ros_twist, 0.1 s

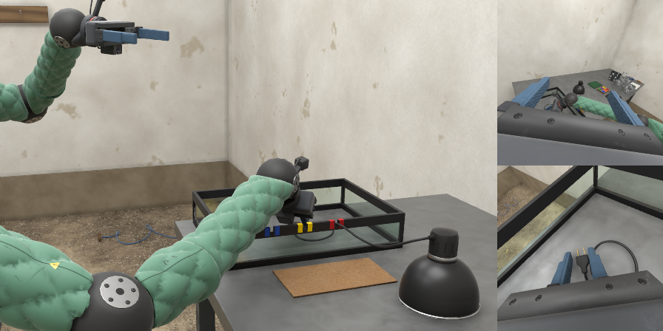R 979 124 842, 43 61 -67, 82 -57 0, 30. L 653 175 1258, 79 -61 -7, -62 -79 -2, 110. Camera 574 -1048 1298, 23 94 -26, 97 -24 1

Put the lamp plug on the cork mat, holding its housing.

right_twist: {linear: {x: 0.000, y: 0.000, z: 0.000}, angular: {x: 0.00, y: 0.00, z: 0.00}}
right_gripper: {position: 0.030}
left_twist: {linear: {x: 0.000, y: 0.000, z: 0.000}, angular: {x: 0.00, y: 0.00, z: 0.00}}
left_gripper: {position: 0.110}
